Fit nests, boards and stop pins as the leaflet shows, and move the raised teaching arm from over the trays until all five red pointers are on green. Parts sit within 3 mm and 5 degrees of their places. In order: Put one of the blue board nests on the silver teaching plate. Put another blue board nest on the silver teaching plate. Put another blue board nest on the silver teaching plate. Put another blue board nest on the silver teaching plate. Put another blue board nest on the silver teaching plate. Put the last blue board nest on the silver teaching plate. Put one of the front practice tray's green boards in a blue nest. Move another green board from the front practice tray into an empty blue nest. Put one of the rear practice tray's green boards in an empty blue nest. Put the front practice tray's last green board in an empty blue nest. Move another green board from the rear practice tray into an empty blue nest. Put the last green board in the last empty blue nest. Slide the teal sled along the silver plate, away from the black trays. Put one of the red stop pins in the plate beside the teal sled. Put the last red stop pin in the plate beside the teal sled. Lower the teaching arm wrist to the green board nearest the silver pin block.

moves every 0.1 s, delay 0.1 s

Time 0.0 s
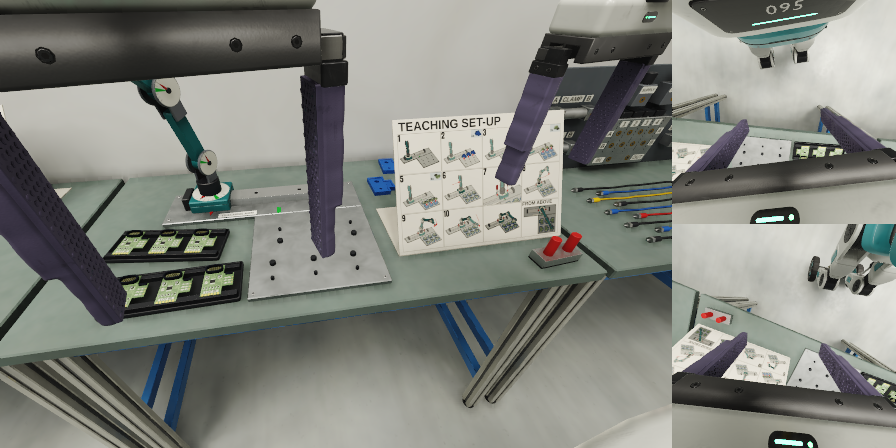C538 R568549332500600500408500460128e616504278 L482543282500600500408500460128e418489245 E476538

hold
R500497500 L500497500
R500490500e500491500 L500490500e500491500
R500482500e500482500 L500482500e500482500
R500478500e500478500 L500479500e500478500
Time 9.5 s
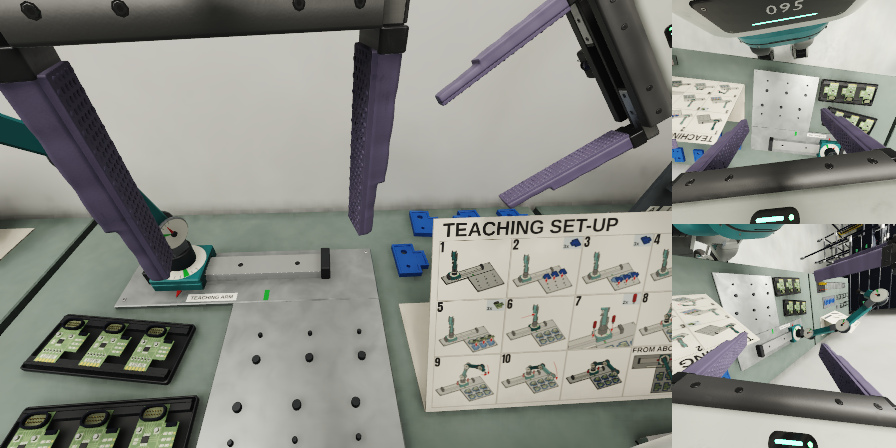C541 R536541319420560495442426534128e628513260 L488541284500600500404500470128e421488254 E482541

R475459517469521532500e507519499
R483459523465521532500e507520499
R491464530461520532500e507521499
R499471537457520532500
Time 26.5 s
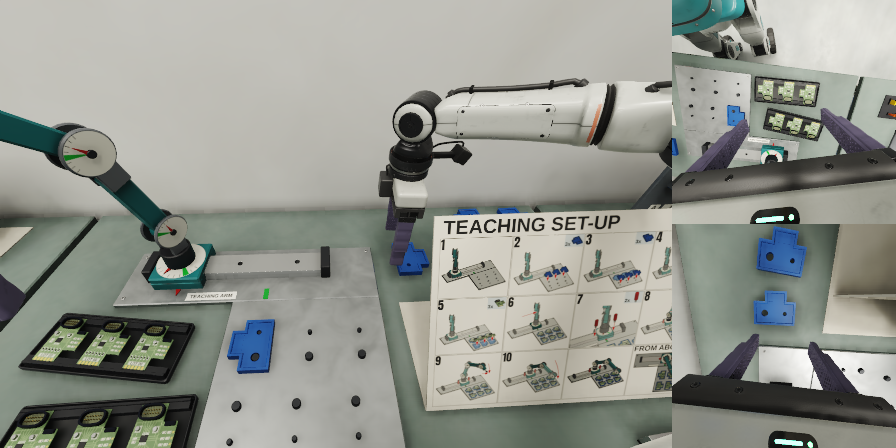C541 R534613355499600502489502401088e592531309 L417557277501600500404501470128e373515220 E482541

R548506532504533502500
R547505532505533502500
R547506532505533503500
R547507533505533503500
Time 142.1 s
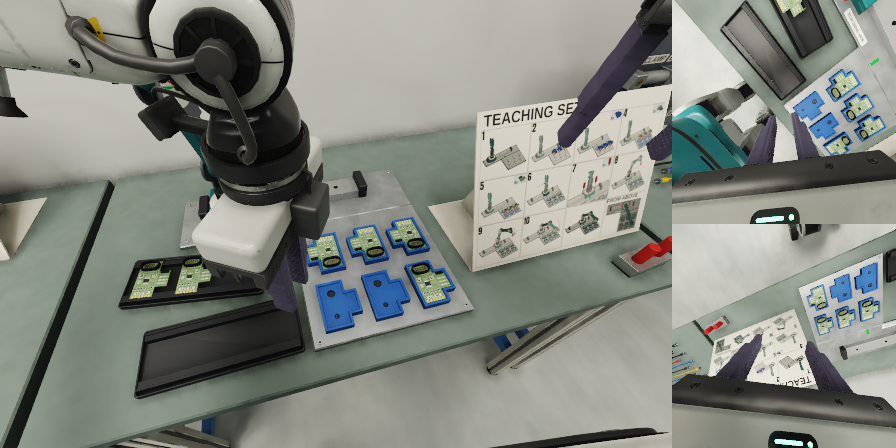C548 R576550316506598519404500529078e627517264 L488583289500600500529500596027e413506280 E493549

hold
hold
E497494
E488476
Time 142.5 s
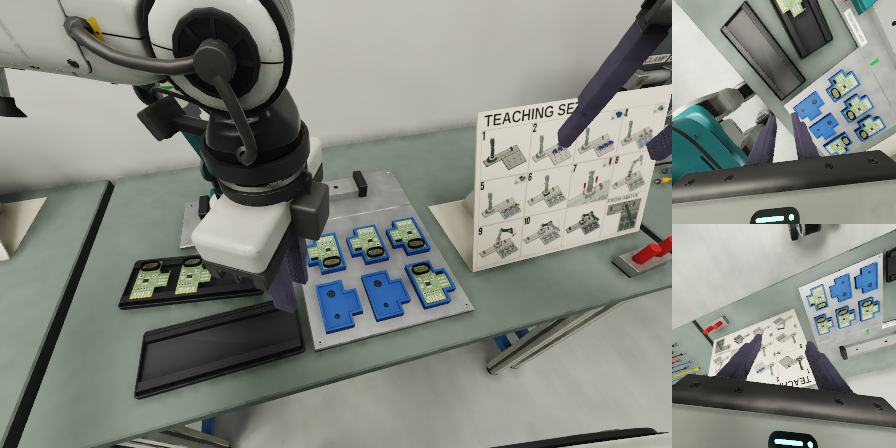C549 R576550316506598519404500529078e627517263 L488583289500600500528500596027e413506280 E493549

E477453
E470440
E474448
hold
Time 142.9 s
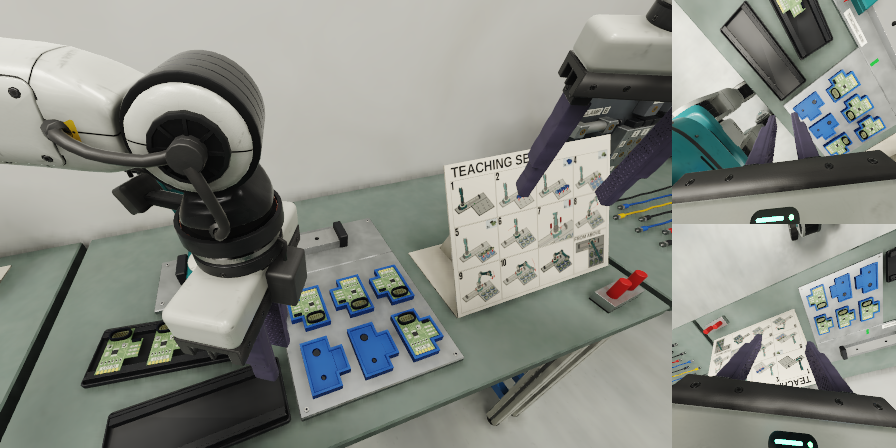C538 R567555321504598520402500519078e623522274 L482587286500600500519500598027e409510270 E487538

hold
hold
hold
hold
hold
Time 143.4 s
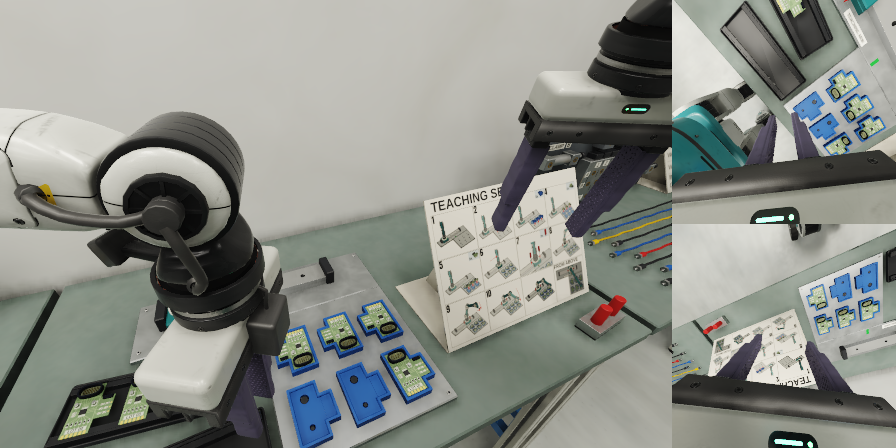C533 R564556324503598520401500515078e621523279 L479589285500600500515500599027e407512266 E485534

hold
Le499505502
Le497517507
Le496525510
Le497527510
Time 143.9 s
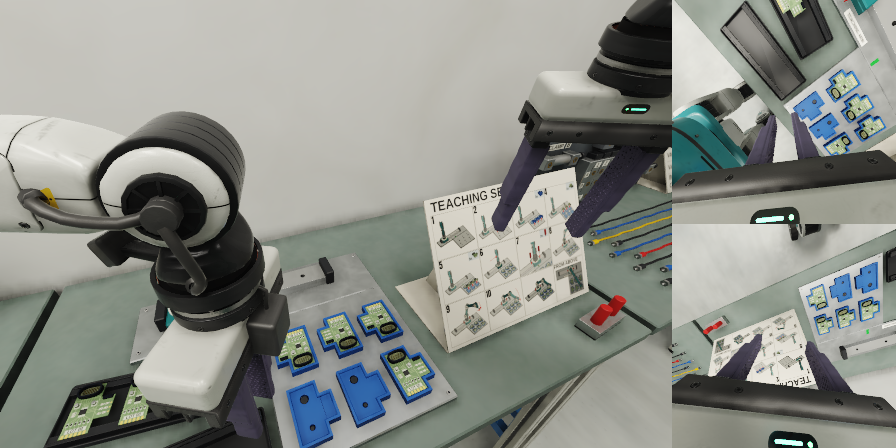C533 R564556324503598520401500515078e621524279 L479589285500600500515500599027e407515267 E485534

Le498524508
hold
hold
hold
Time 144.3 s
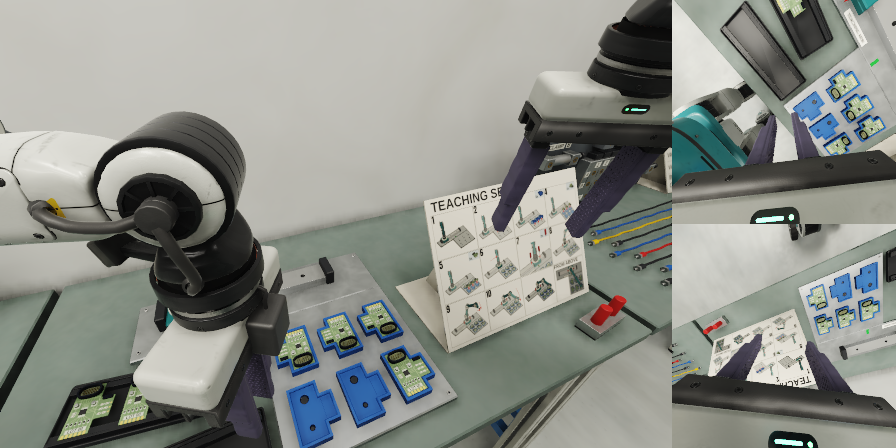C533 R564556324503598520401500516078e621523278 L479589285500600500515500599027e406524271 E485534

L495504499500505500500
L487508498500511499509
L477515496501520498500
L469520495501528498500
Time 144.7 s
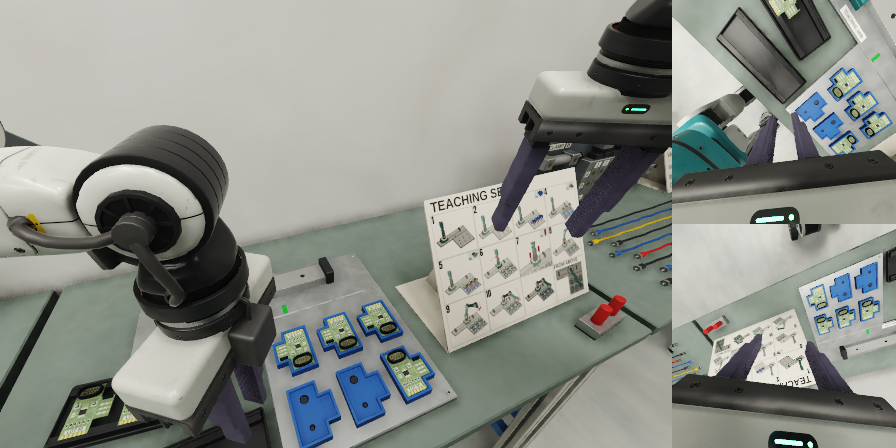C533 R563556324503598520401500515078e621523278 L476592285501600501527499596027e403526269 E485534

L464523494501532498500
L463525494502533498500
L462525495502534499500
L462525495502535499500
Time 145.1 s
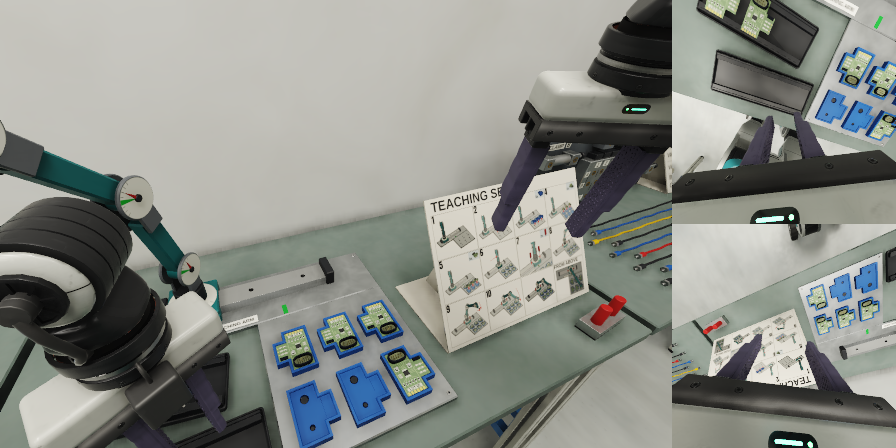C533 R564556324503598520401500515078e621523278 L460602282505600502568495573036e387536259 E485534

L461525496503535499500
L461524497503534499500
L461524498503534499500
L461524499504534498500
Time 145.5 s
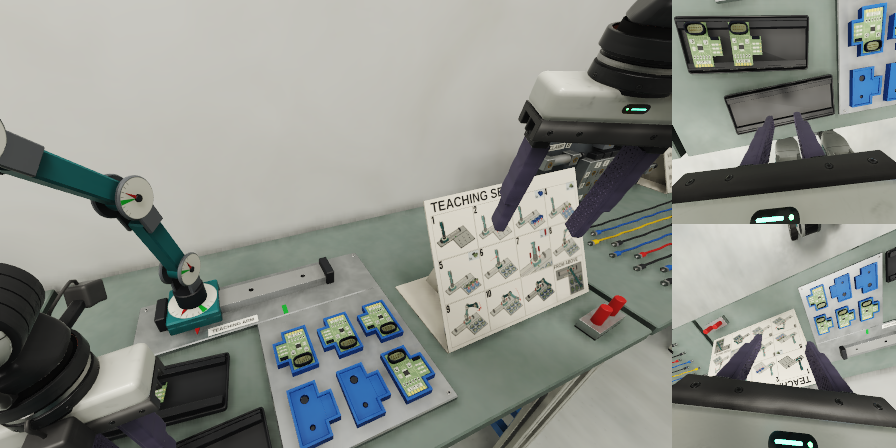C533 R564556324503598520401500515078e621524279 L443613281508600502595492529036e374545242 E485534

L461522502504534498500
L461519507504535499500
L461515514505535499500
L463512520505534499500
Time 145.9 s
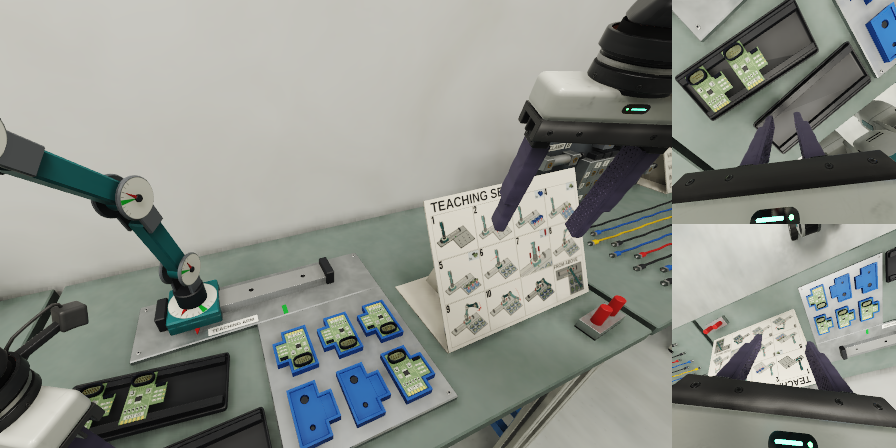C533 R564556324503598520401500515078e621524279 L426622283512599503597489477036e368549226 E485534

L469507528506534499500e501499503
L476504535506534500500
L487501541507534500500
L497500543507534499500
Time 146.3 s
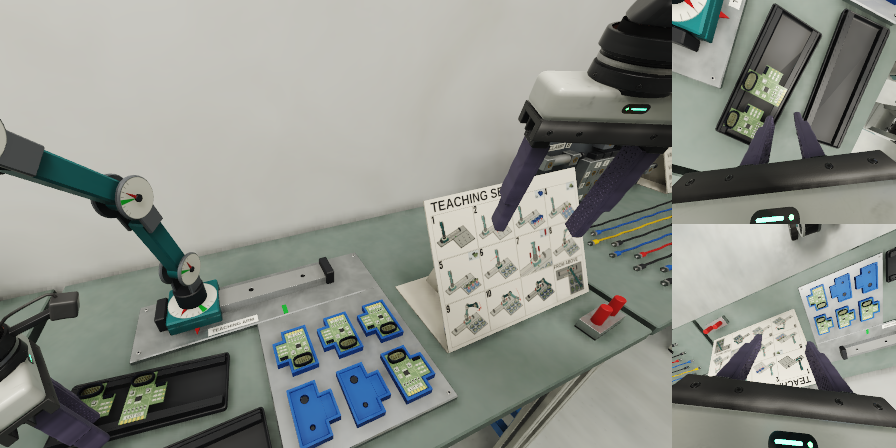C533 R564556324503598520401500515078e621523279 L413625296516599503573491432036e368549226 E485534

L506499542507533499500
L512498539506530500500
L512498529505523500500
L509498519504515500500
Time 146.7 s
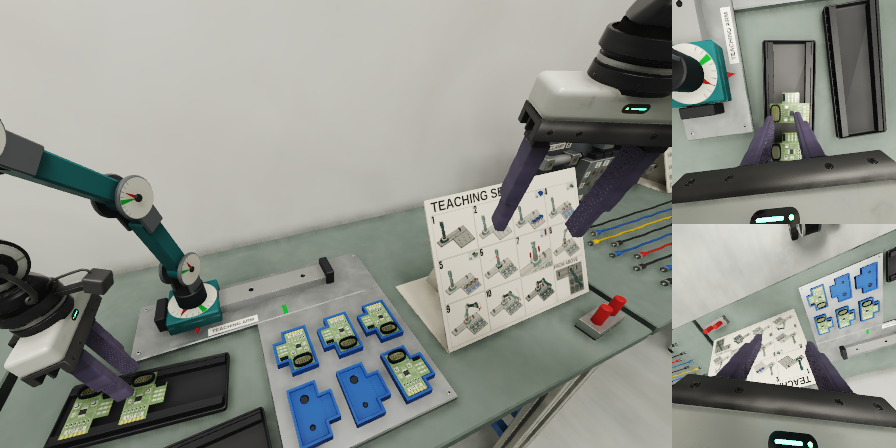C533 R564556324503598520401500516078e621523278 L416624314519598504533497406036e374551240 E485534

L504499509503507500500
hold
hold
hold
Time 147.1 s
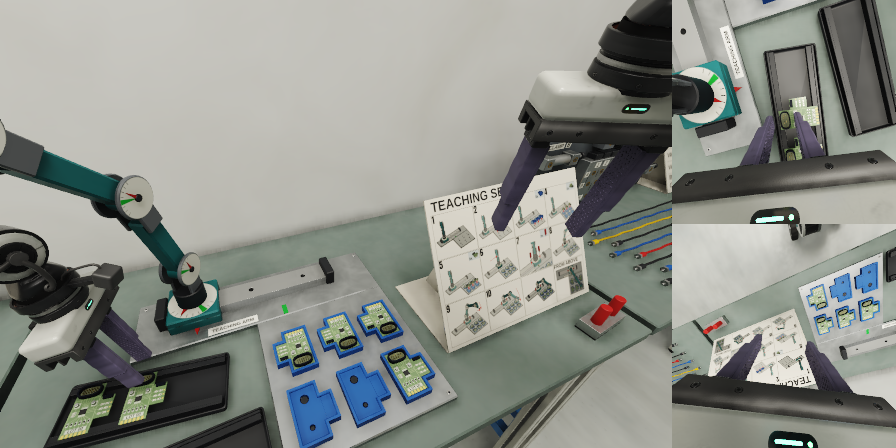C533 R564556324503598520401500515078e621523279 L418624317520598505524500403036e376552245 E485534

hold
L500502499
L500504499
L500507499
L500510499
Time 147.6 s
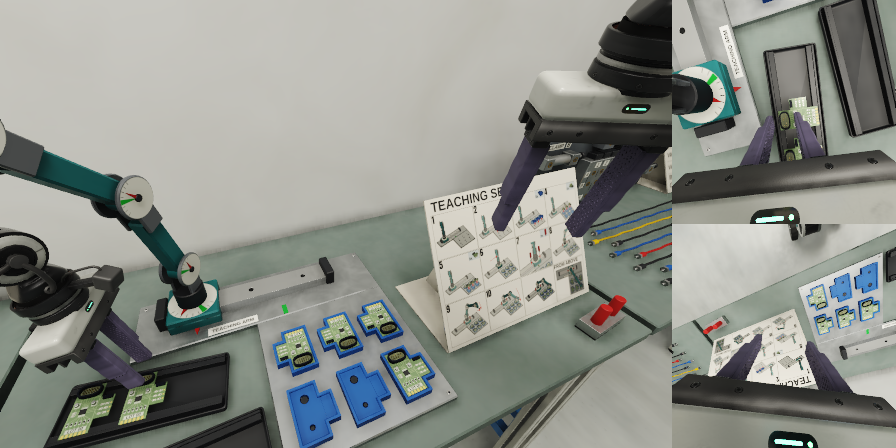C533 R564556324503598520401500515078e621523279 L418625317520598505524500403036e376552244 E485534

L501511500
L501509500
L500507500
L500505500
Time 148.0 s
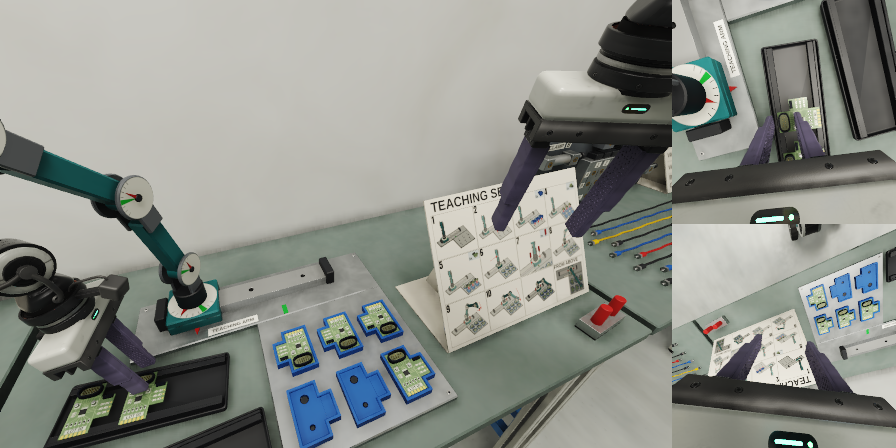C533 R564556324503598520401500515078e621523278 L418629317520598505524500403036e376554244 E485534

L500502500
hold
L500500500500500500464
hold
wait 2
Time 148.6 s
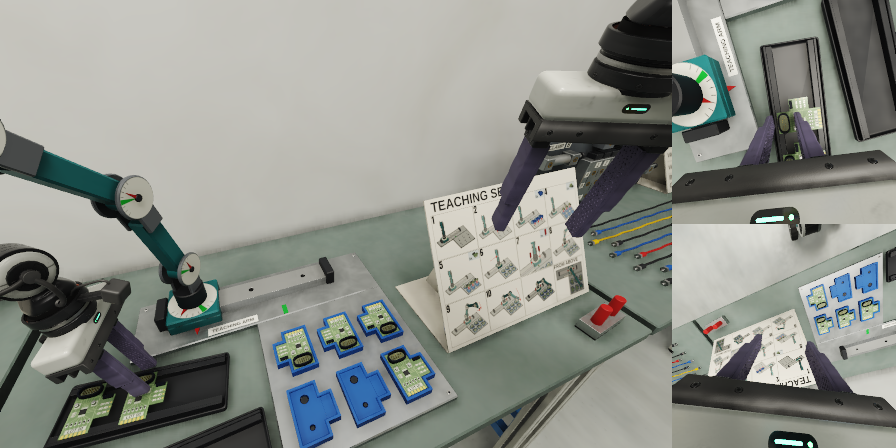C533 R564556324503598520401500515078e621523279 L418630317520598505524500403036e376554245 E485534

hold
hold
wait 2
L500496500
L499492499
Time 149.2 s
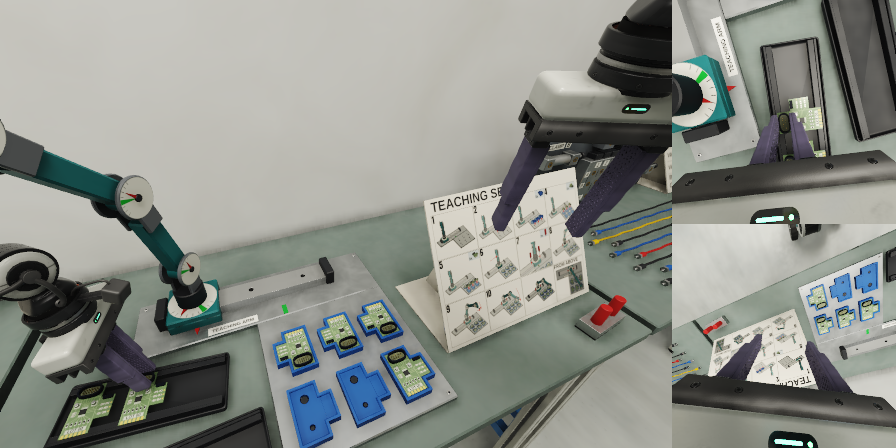C533 R564556324503598520401500515078e621523279 L418630317520598505524500403020e376554245 E485534

L497488495
L495486489
L492487477499499500500e489489480
L490491464499499499500
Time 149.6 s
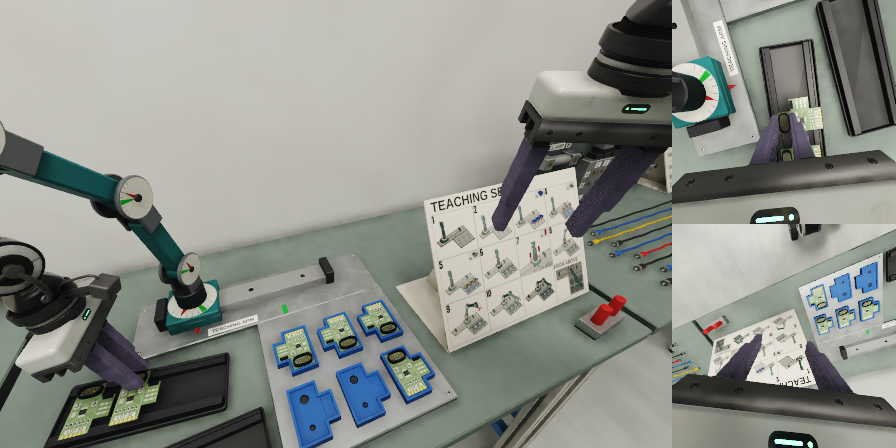C533 R564556324503598520401500515078e621523278 L417626314519598505525500403020e374552242 E485534

L497496455499499499500
L508499452499498499500
L524500458499498499500
L538499467
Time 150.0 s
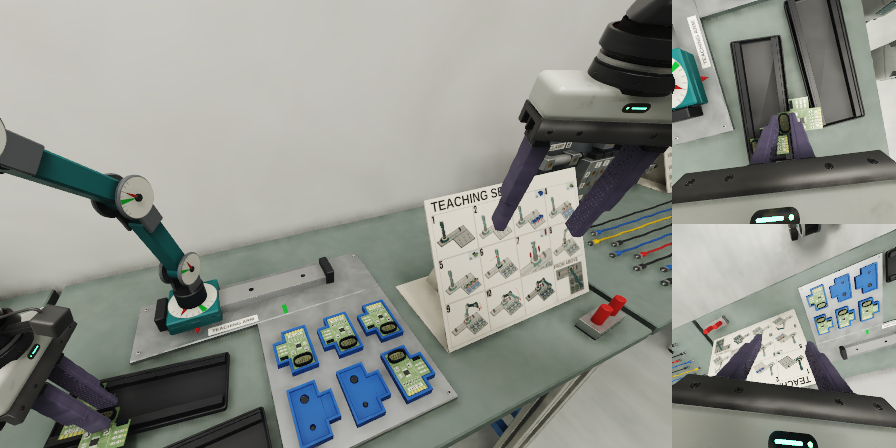C533 R564556324503598520401500515078e621523279 L416623296520598506527500404020e368550226 E485534

L547499480499499499500
L552500491499499498500
L554500501499499498500
L555499507499498498500e518502545
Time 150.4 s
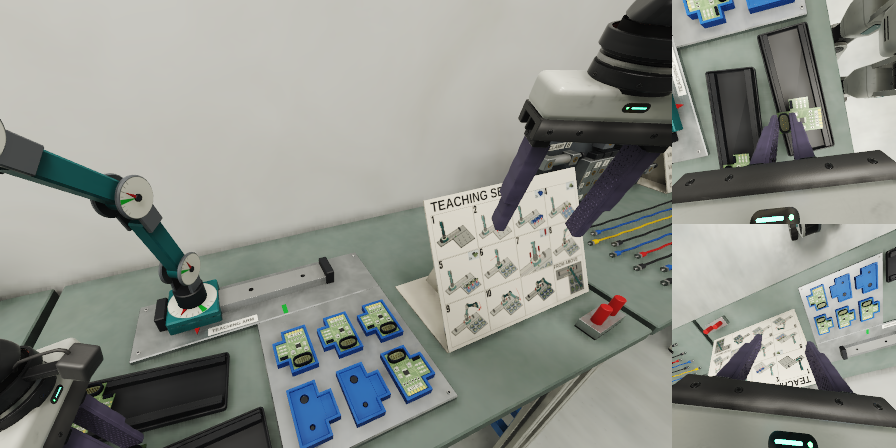C533 R564556324503598520401500516078e621523279 L435623287521598505529499404020e369551229 E485534

L555499512e523502548
L554499514500498498500e528504547
L554500515e531503545
L553500516501499499500e534504542
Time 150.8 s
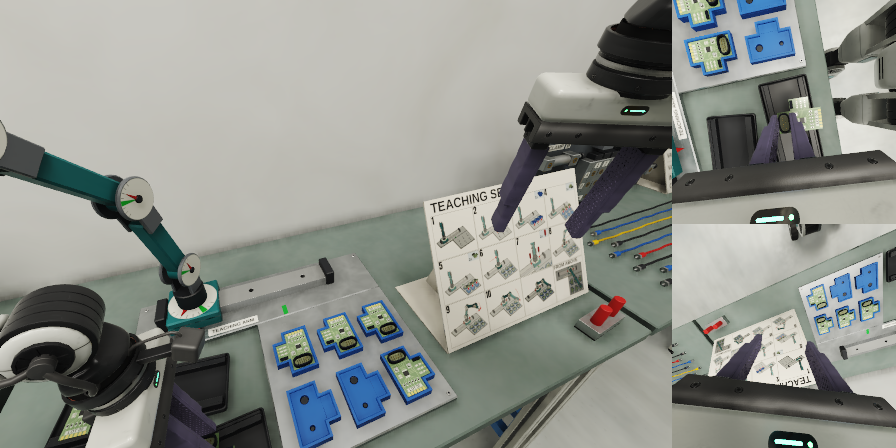C533 R564557324503598520401500516078e621524279 L459623291523597504531497405020e379553250 E485534

L553500517501498499500e538506539
L553500519500498498500e540505535
L551501522e543503532
L548501526500499498500
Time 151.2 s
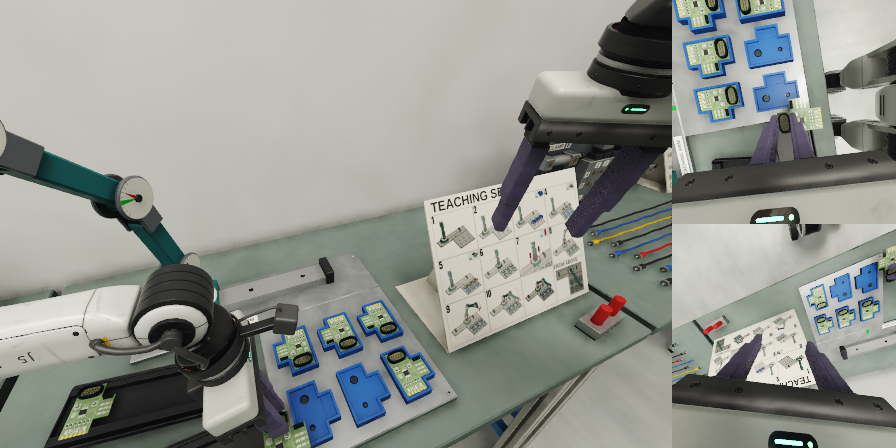C533 R564556324503598520401500516078e621523279 L483623298524597504534496406020e396554268 E485534

L545502530501498498500
L541503533501498498500
L533504530
L524505524501499499500
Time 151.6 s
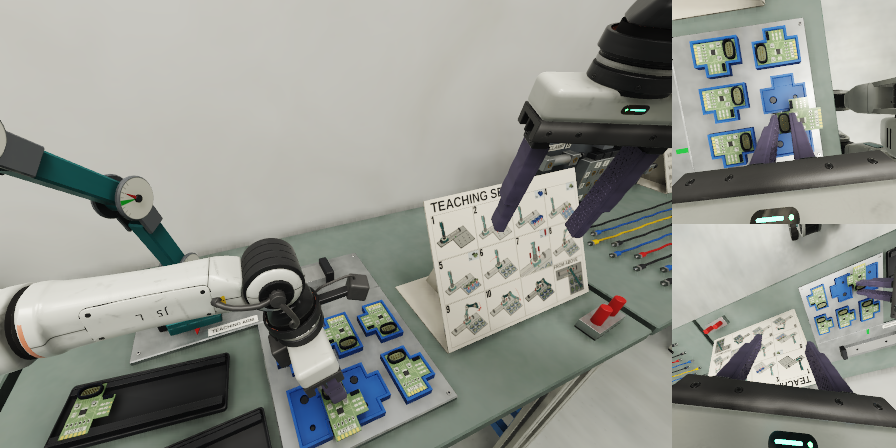C533 R564557324503598520401500516078e621523279 L503624310526597504536495407020e416556278 E485534

L512505515
L504504506
L500502502
hold
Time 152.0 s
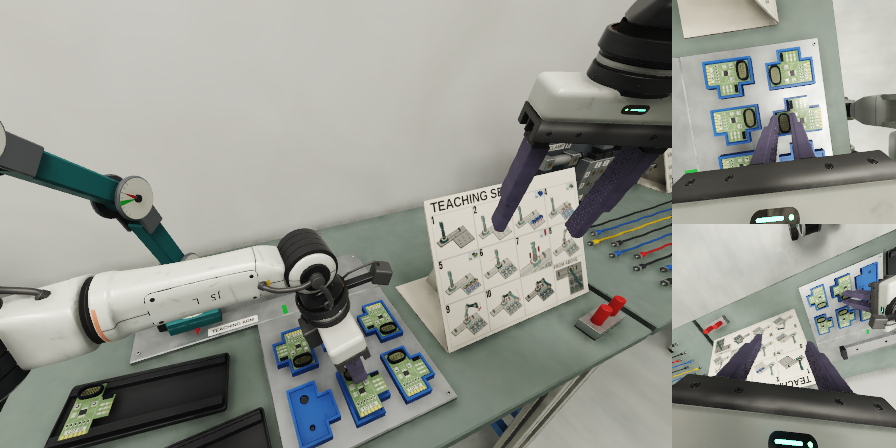C533 R564557324503598520401500515078e621523278 L510626317526596505536495407020e424557281 E485534

hold
hold
hold
L500502500
L500503500
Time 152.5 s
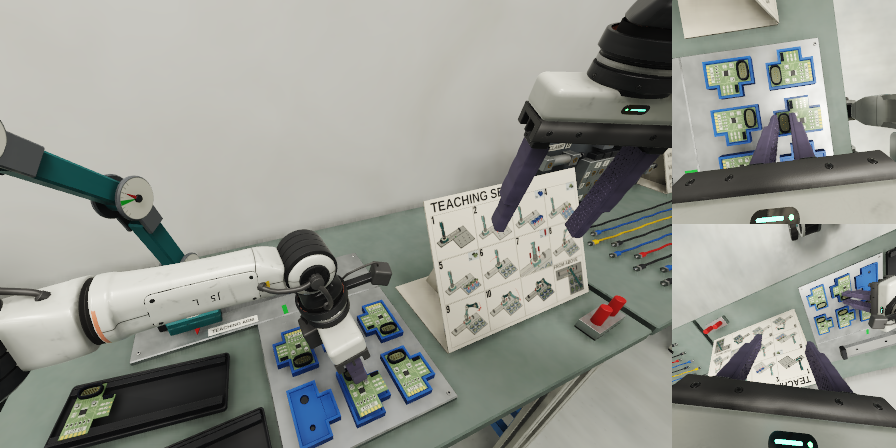C533 R564557324503598520401500515078e621524279 L510626317527596505536495407020e424557280 E485534

L500504500
L500504500
L500503500
L500502500
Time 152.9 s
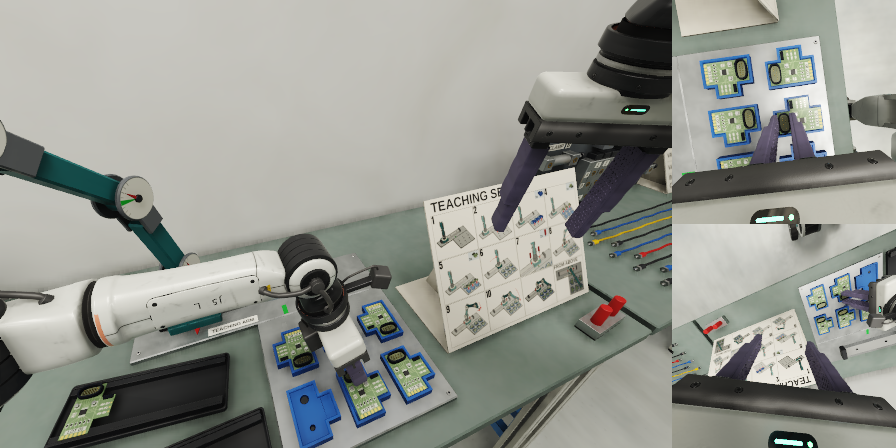C533 R564557324503598520401500515078e621524279 L510628317527596505536495407020e424558280 E485534

L498501501
hold
L498501501501500502500
L499501500501500505500
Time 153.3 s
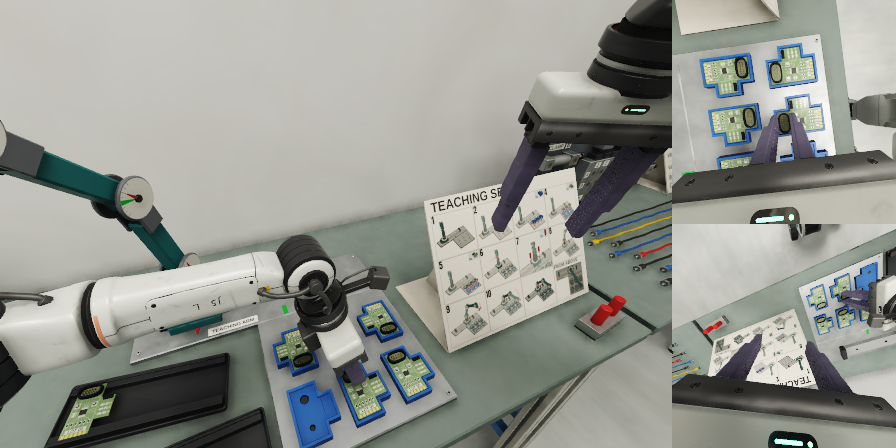C533 R564557324503598520401500515078e621524278 L509629318526596505536495407020e424559280 E485534

L500502500501500506500
L500502500501500505500
L500502500501500503500
L501502499
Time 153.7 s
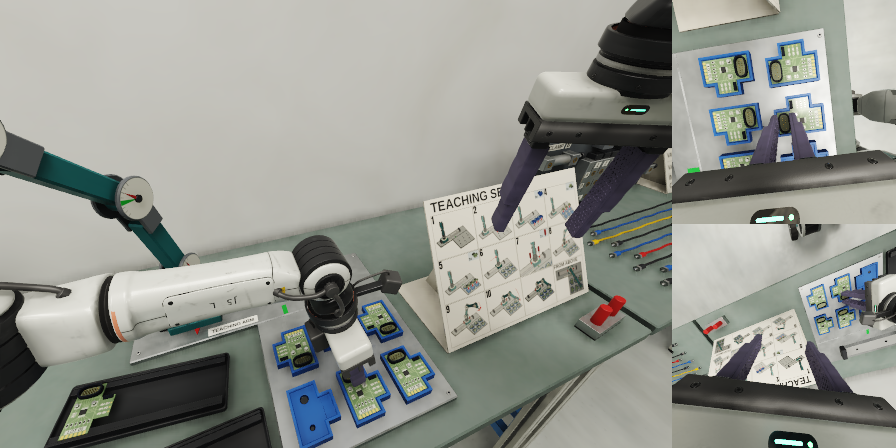C533 R564557324503598520401500516078e621524279 L509629318519598507537500407020e428557281 E485534

hold
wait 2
L501501499499500500510
L501501499499500500507
hold
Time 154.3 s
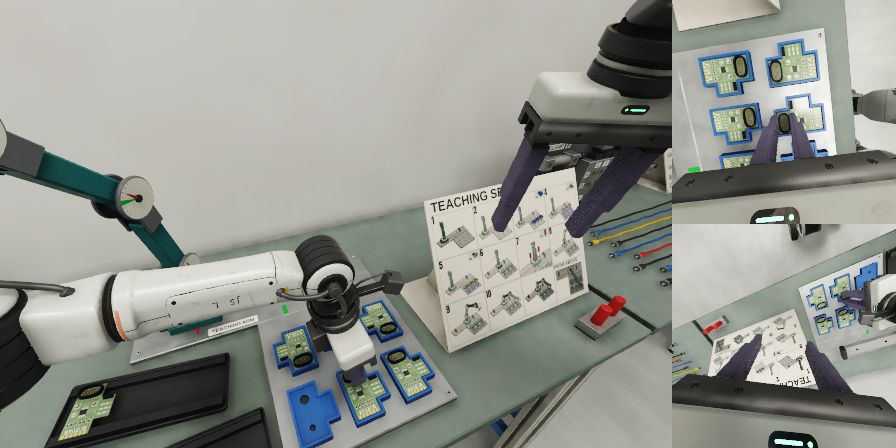C533 R564557324503598520401500515078e621524279 L509629318518598507537500407020e429556282 E485534

hold
L500502500
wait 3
L500498500
L500493500
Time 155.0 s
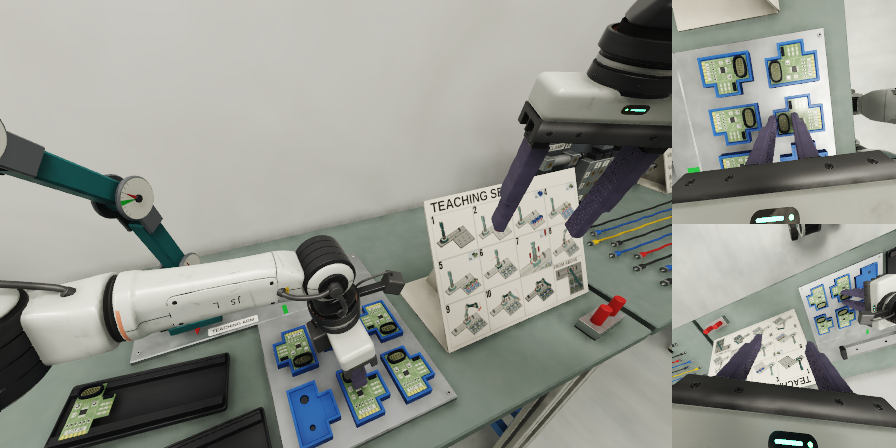C533 R564557324503598520401500515078e621524279 L509629318518598507537500407027e429556282 E485534

L500487500
L500483500
L500485500
L500490500
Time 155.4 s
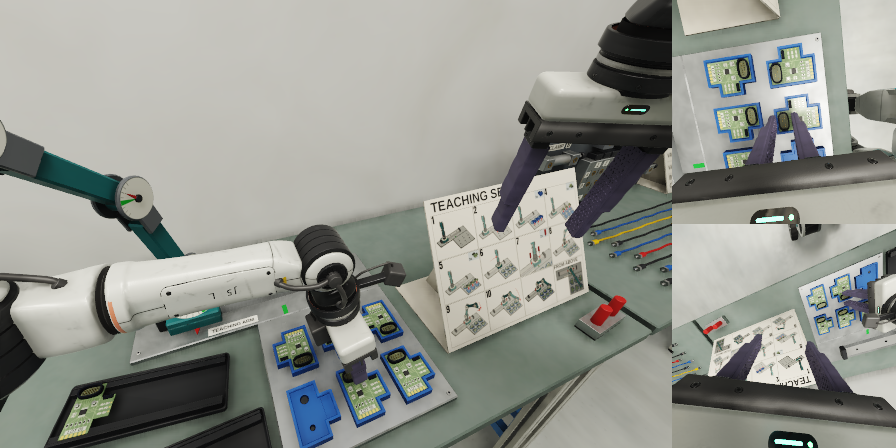C533 R564556324503598520401500515078e621524279 L509624317518598507537500407027e428554282 E485534

L501495500
hold
L500500500
hold
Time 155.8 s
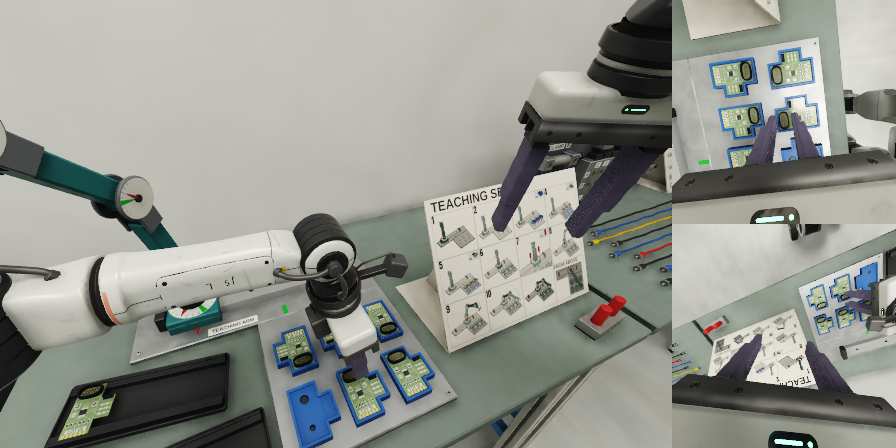C533 R564557324503598520401500515078e621524279 L509621317518598507537500407027e428553282 E485534

hold
Le500510499
Le501524497
Le503529496
Le505529495
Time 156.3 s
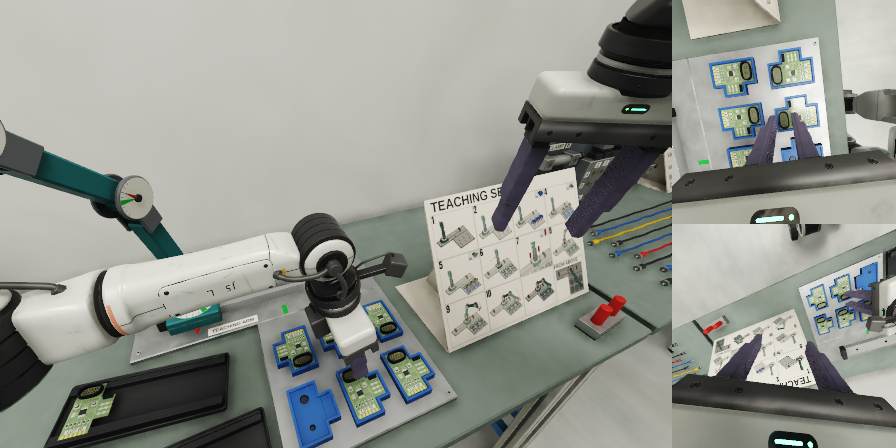C533 R564556324503598520401500515078e621524279 L509621317519598507537499407027e428557281 E485534

Le505524495
hold
hold
hold
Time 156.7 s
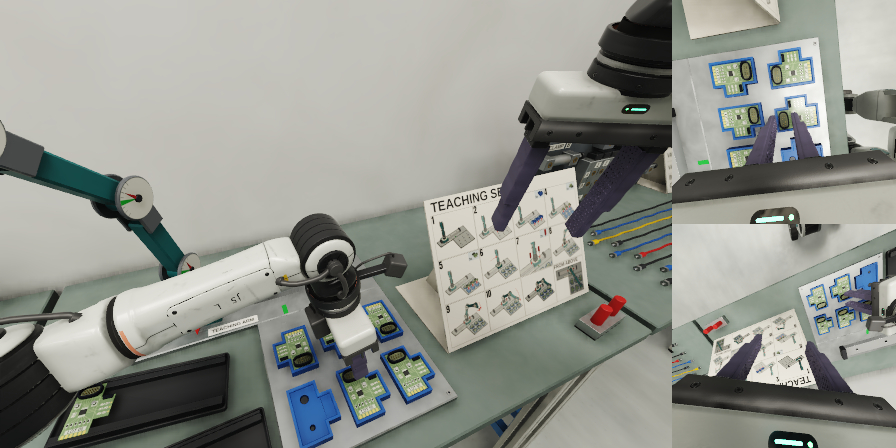C533 R564556324503598520401500515078e621523279 L509621317519598507537499407027e430567280 E485534

L480501491500501501509
L459502482500502502500
L449502478500501502500
L449502477499501502500e455506480
